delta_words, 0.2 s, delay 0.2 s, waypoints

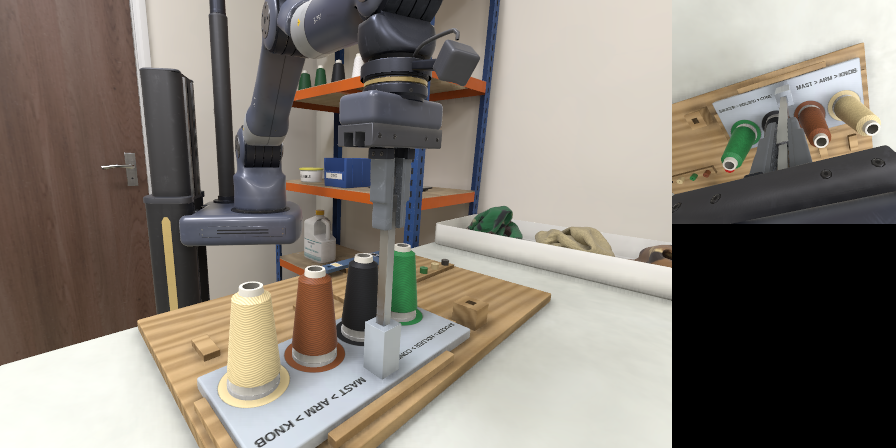R 59 65 347, 0 100 0, -76 0 -65, 12. Base. Camera 284, 0 21 98, 100 -2 0

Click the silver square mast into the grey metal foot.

R down 4 tipaway 0 close 12 B501500500
